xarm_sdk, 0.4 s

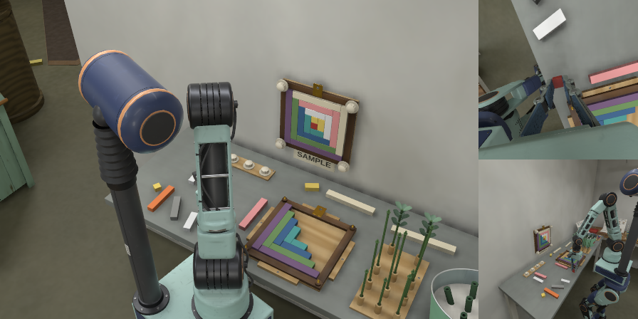R 243 240 63, 0 1 -100, 99 13 0, 22. Base. Camera -426 -528 1205, 54 53 -65, 68 -73 -3
arm.set_servo_cartesian([242.7, 239.9, 63.2, 179.8, -0.4, 97.4])
arm.set_gripper_position(138)
base.move(0.0, 0.0, 0.0)

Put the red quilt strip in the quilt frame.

arm.set_servo_cartesian([307.4, 176.7, 95.2, 179.8, 0.0, 98.5])
arm.set_gripper_position(84)
base.move(0.0, 0.2, 0.0)
